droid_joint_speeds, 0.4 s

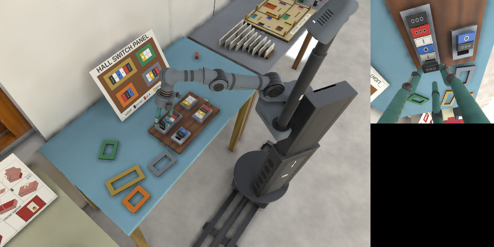R joints -70 -3 72 15 -137 -97 133, 215 717 1038, -16 25 -95, -52 -84 -14, 51. Torso joints 841. Base. Camera -592 906 2219, 53 -22 -82, -36 -93 1

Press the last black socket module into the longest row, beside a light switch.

[-0.18, 0.23, 0.04, 0.01, -0.02, 0.06, -0.09, 0.69, 0.000, 0.000, 0.000, 0.000]
